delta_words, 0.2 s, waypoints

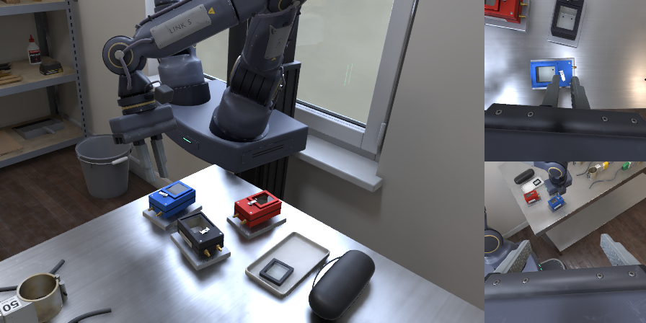R -308 174 1051, 29 67 -68, -94 8 -33, 110. L -137 439 712, 27 92 -29, -74 0 -67, 17. Camera 536, 3 49 87, 100 -6 0

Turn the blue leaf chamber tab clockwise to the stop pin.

R right 0 tipaway 0 L right 3 down 19 near 3 tipaway 0
